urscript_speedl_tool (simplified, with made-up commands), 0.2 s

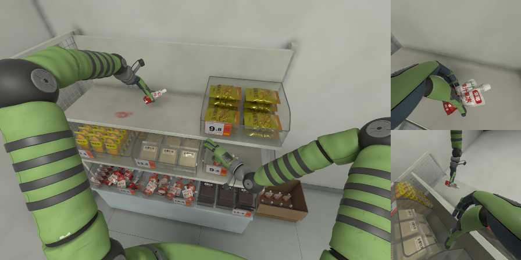R 71 665 502, -35 66 66, -49 -73 47, 59, tips 15 4 146, 23 78 144, 6 78 144. L -224 510 734, 47 88 -3, 37 -22 -90, 41, tips 15 -9 147, 23 -65 143, 6 -66 144. Camera 1648, 0 71 70, 100 0 0

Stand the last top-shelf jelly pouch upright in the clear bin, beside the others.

right: speedl(in_tool([0.036, 0.227, -0.069, -0.19, 0.28, -0.08]), a=5)
right: rq_move(129)
right: set_thumb([0.000, 0.000, 0.000])
right: set_index([0.000, 0.000, 0.000])
right: set_middle([0.000, 0.000, 0.000])
left: speedl(in_tool([0.050, 0.082, 0.011, -0.29, 0.18, 0.60]), a=5)
left: rq_move(198)
left: set_thumb([0.000, 0.000, 0.000])
left: set_index([0.000, 0.000, 0.000])
left: set_middle([0.000, 0.000, 0.000])
